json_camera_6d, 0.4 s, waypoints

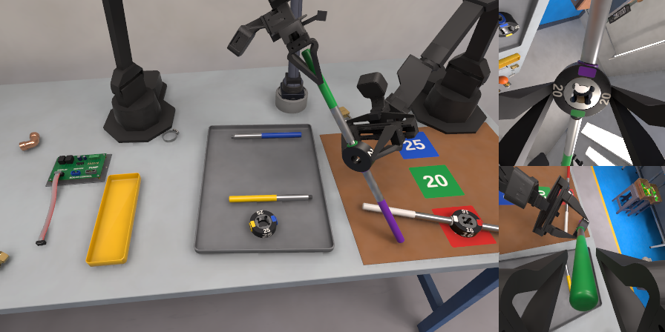R 120 -159 582, 49 83 27, -16 40 -90, 35. L 214 -23 632, -62 58 -52, 66 2 -75, 59. Camera 647, -2 -66 -75
{"right": {"position": [0.120, -0.159, 0.582], "rotation": [0.856, -0.399, -0.328, -0.161, 0.396, -0.904], "gripper": 0.035}, "left": {"position": [0.214, -0.023, 0.632], "rotation": [0.431, 0.812, 0.394, 0.656, 0.018, -0.755], "gripper": 0.059}}

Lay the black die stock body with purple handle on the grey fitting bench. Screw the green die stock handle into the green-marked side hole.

{"right": {"position": [0.121, -0.158, 0.578], "rotation": [0.698, -0.554, 0.454, 0.518, -0.048, -0.854], "gripper": 0.048}, "left": {"position": [0.214, -0.023, 0.632], "rotation": [0.431, 0.812, 0.393, 0.655, 0.018, -0.755], "gripper": 0.049}}
